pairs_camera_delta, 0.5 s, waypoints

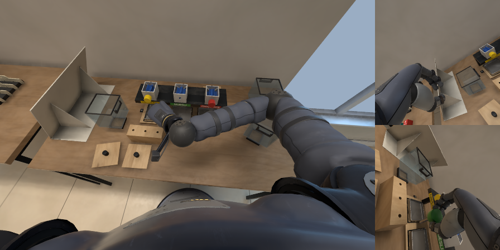R -110 -28 568, -3 1 100, -78 -63 -1, 25, tips 14 26 124, 24 67 125, 5 65 125, -10 42 56, -22 41 51. L -460 -59 305, 0 29 96, -1 96 -29, 16, tips 15 -31 124, 24 -62 125, 7 -62 125, -9 -40 66, -21 -39 60. Base. Camera 1405, 0 -52 -85

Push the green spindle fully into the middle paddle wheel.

R: position x=+21 y=+4 z=+8 rotation rx=+20.3 ry=+1.8 rz=+1.6 grip=-14 thumb thumb_x=+4 thumb_y=+35 thumb_z=-14 index index_x=-2 index_y=-17 index_z=-6 middle middle_x=+0 middle_y=-18 middle_z=-8 ring ring_x=-1 ring_y=+1 ring_z=-1 little little_x=+0 little_y=+0 little_z=-1 | L: position x=+0 y=+0 z=+0 rotation rx=+0.0 ry=-0.1 rz=+0.0 thumb thumb_x=-1 thumb_y=+1 thumb_z=+0 index index_x=+1 index_y=+0 index_z=+0 middle middle_x=+0 middle_y=-1 middle_z=+0 ring ring_x=+0 ring_y=+0 ring_z=+0 little little_x=+1 little_y=+0 little_z=-2 | base forward=+0 left=+0 turn_left=+0.0
